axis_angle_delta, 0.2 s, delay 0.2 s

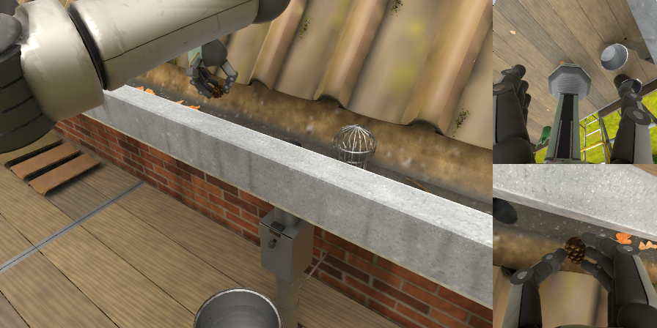R 620 -451 968, 29 -13 -95, 39 92 0, 24, tips 0 -21 145, 23 17 146, 0 21 147, -23 15 146. L 559 -27 1086, 0 0 -100, 0 -100 0, 126, tips 0 76 145, 23 -74 147, 0 -74 147, -23 -74 147. Camera -295 -461 1352, 82 -4 -57, -9 -99 -6

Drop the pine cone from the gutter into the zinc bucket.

right position: -5.6 4.0 0.4; rotation: 0.63 0.78 -0.02 1.5; gripper: 0.9; thumb: 0.0 0.9 -0.3; index: 0.0 -0.4 -0.1; middle: 0.0 -1.0 -0.3; ring: 0.0 -0.2 -0.1
left position: 0.0 0.0 0.0; rotation: -0.73 -0.65 0.19 0.1
